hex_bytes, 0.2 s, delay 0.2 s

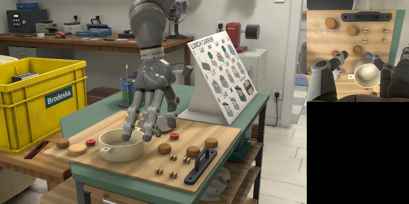R 20 329 842, 13 98 -11, -53 -2 -85, 50, tips 0 -42 176, 30 124 158, 0 31 178, -30 124 157. Base. Camera 415, -1 30 95, 100 2 0

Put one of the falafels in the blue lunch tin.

7FB7FE807800800800B418008007F48007F18178007B87FA8007F6813800800800
